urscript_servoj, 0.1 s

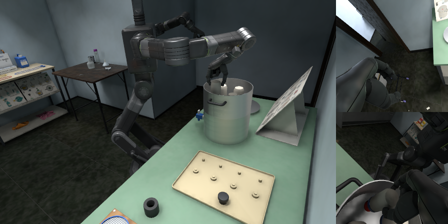R joints 98 63 -97 88 123 -114 -125, 356 -372 292, -1 1 -100, -92 40 1, 26, tips 15 19 124, 15 75 125, 7 45 63, -10 42 56, -22 42 51. L joints 65 83 -47 130 72 -79 46, 385 331 340, 0 0 -100, -100 0 0, 26, tips 15 -26 124, 24 -67 125, 6 -67 125, -10 -41 66, -21 -39 60. Torso joints 363. Base. Camera 144 -1261 641, -3 88 -48, 100 -2 -8
servoj([1.7080, 1.1079, -1.6844, 1.5358, 2.1493, -1.9942, -2.1888]) # right
rq_move(185) # right
set_thumb([0.015, 0.019, 0.124]) # right
set_index([0.015, 0.075, 0.125]) # right
set_middle([0.007, 0.045, 0.063]) # right
set_ring([-0.010, 0.042, 0.056]) # right
set_little([-0.022, 0.042, 0.051]) # right
servoj([1.1283, 1.4447, -0.8214, 2.2690, 1.2616, -1.3867, 0.8083]) # left
rq_move(186) # left
set_thumb([0.015, -0.026, 0.124]) # left
set_index([0.024, -0.067, 0.125]) # left
set_middle([0.006, -0.067, 0.125]) # left
set_ring([-0.010, -0.041, 0.066]) # left
set_little([-0.021, -0.039, 0.060]) # left
set_torso([0.363])
set_base([0.000, 0.000, 0.0000])

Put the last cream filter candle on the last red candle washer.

servoj([1.7548, 1.0547, -1.7994, 1.5693, 2.0732, -2.0155, -2.4260]) # right
rq_move(226) # right
set_thumb([0.016, 0.039, 0.119]) # right
set_index([0.017, 0.054, 0.120]) # right
set_little([-0.021, 0.041, 0.051]) # right
servoj([1.1276, 1.4455, -0.8217, 2.2692, 1.2618, -1.3855, 0.8083]) # left
rq_move(187) # left
set_index([0.024, -0.068, 0.125]) # left
set_little([-0.021, -0.039, 0.059]) # left
set_base([0.000, 0.000, 0.0001])
